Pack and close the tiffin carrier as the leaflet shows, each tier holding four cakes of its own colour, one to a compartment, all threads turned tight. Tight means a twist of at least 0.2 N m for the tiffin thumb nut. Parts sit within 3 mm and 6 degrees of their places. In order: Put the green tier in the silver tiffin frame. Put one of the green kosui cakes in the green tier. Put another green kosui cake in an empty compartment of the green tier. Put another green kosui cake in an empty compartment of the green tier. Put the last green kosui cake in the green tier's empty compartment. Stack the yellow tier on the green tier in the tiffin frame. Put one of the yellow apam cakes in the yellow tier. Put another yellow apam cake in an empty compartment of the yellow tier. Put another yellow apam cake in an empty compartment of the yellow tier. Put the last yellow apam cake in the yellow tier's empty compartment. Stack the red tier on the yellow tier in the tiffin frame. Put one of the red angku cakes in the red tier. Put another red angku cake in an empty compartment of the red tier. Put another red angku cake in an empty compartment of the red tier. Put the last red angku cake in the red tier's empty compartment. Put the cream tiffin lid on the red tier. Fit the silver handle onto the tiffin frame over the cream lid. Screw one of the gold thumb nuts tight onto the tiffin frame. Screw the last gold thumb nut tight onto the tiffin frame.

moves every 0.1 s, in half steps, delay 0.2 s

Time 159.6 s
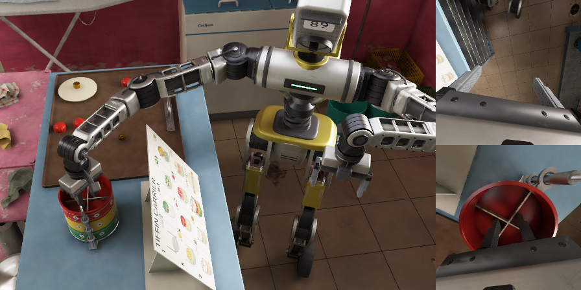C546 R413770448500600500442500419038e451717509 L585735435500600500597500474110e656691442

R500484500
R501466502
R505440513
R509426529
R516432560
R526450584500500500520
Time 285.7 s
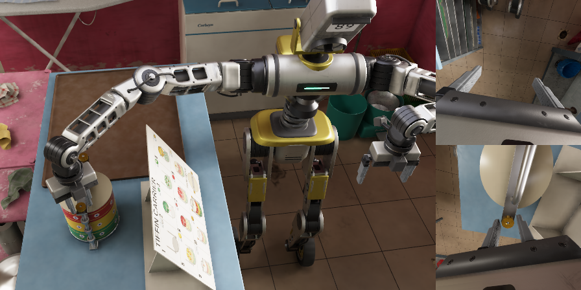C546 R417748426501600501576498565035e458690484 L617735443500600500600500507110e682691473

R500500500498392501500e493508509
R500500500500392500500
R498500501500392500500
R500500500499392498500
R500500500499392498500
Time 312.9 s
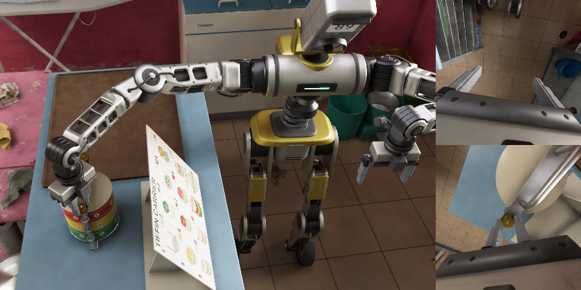C546 R417749426500600500563500577026e458690485 L617735443500600500600500507110e682691473

R500500500502584499500e503502501
R500500500500544500500
hold
hold
hold
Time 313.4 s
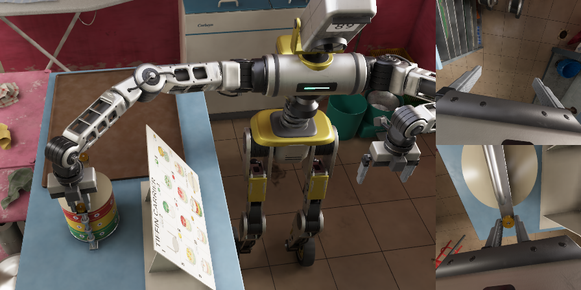C546 R417749426500600500598500521025e458689485 L617735443500600500600500507110e682691473

R500500500502530499500
R500500500502554499500
R502500499500542500500
hold
hold
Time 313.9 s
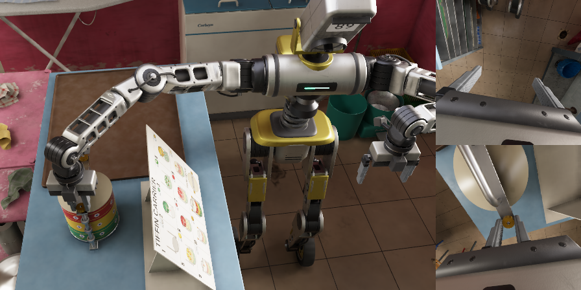C546 R417749426501600500600499498025e459689484 L617735443500600500600500507110e682691473

hold
R501500502500530500500
R501500502500554500500
R500500500500542500500
R499500498500518500500
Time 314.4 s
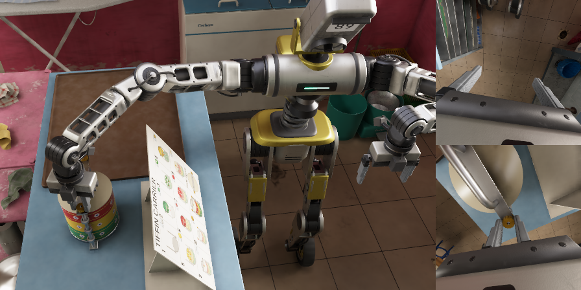C546 R417749426500600500598500482026e458688485 L617735443500600500600500507110e682691473

hold
R500500500
hold
hold
R500500500500500500510
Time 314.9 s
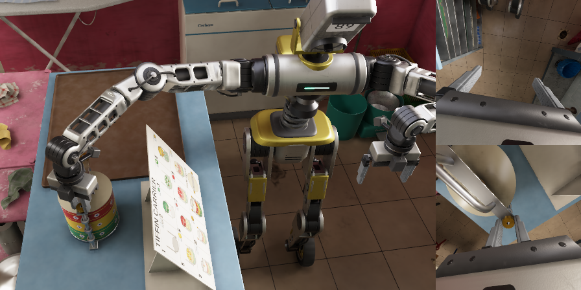C546 R417749426500600500595500469025e459688485 L617735443500600500600500507110e682691473

hold
hold
hold
R500500500500492500500
R500500500500456500500
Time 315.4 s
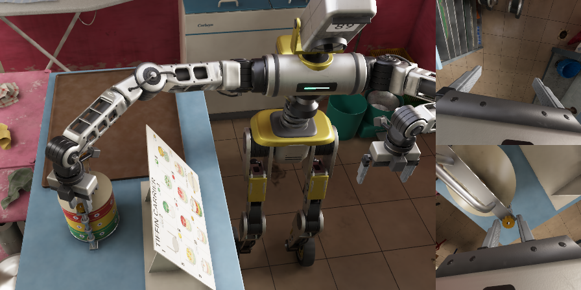C546 R417749426500600500595500469035e459688485 L617735443500600500600500507110e682691473

R500500500500416500500
R500500500500396500500
R500500500500398500500
R500500500500434500500
hold
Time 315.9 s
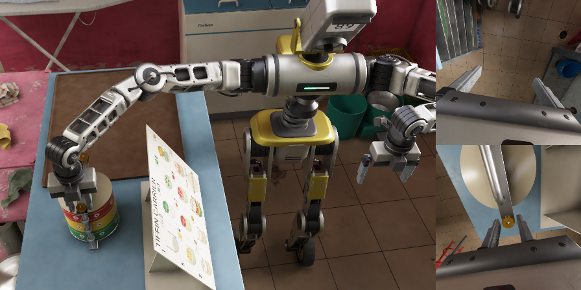C546 R417749426500600500596500529035e458688485 L617735443500600500600500507110e682691473

hold
R500500500500500500465
hold
hold
hold
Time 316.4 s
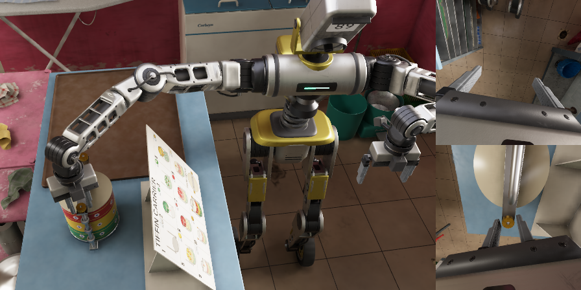C546 R417749426500600500588500547025e458689485 L617735443500600500600500507110e682691473

R500500500500506500500
R500500500500530500500
R500500500500552500500
R500500500500542500500
hold
hold
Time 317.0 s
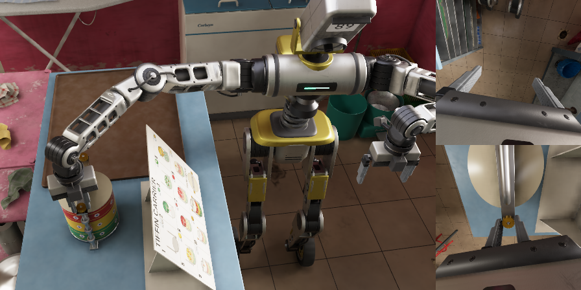C546 R417749426500600500596500530026e459688484 L617735443500600500600500507110e682691473

hold
R500500500500500500510
hold
hold
hold
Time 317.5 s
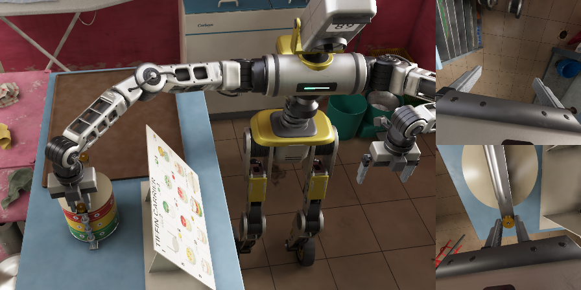C546 R417749426500600500597500523035e459688484 L617735443500600500600500507110e682691473

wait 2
R500482500e497502499
R500460500
R500432504
R498414511
R492416541
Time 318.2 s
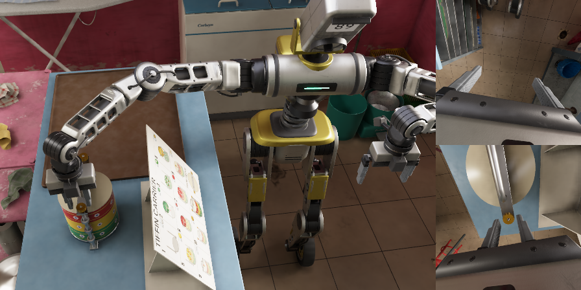C546 R417743426500600500597500522035e459688485 L617735443500600500600500507110e682691473

R485432574502500499540
R481450591502500499540
R482462588500500500540
R488474569500500500535
R491484549
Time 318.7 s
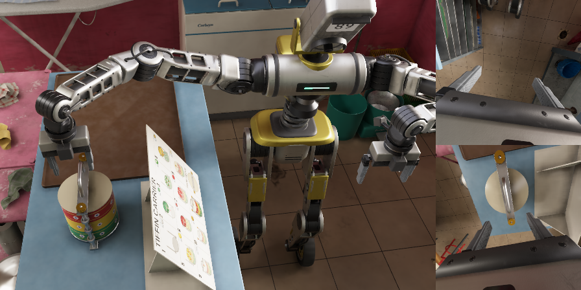C546 R414724441500600500597500522075e456681497 L617735443500600500600500507110e682691473

R495492527
hold
hold
hold
hold
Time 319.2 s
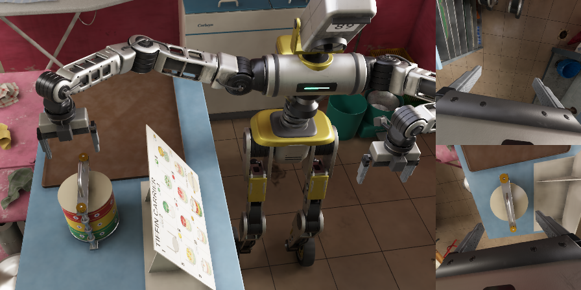C546 R412721450500600500597500522110e453683508 L617735443500600500600500507110e682691473

hold
hold
hold
hold
hold
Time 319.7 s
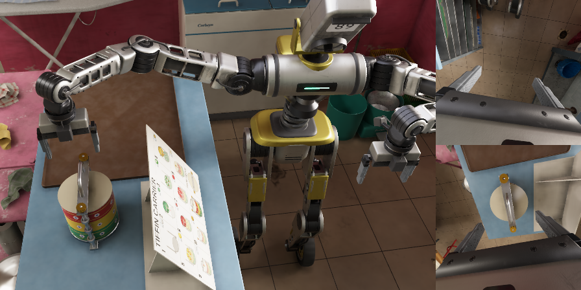C546 R412721450500600500597500522110e453683508 L617735443500600500600500507110e682691473

hold
hold
hold
hold
hold
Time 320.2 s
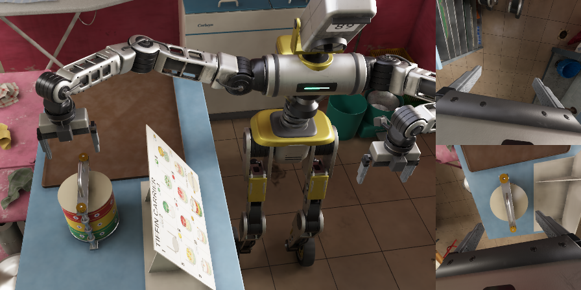C546 R412721450500600500597500522110e453683508 L617735443500600500600500507110e682691473

done
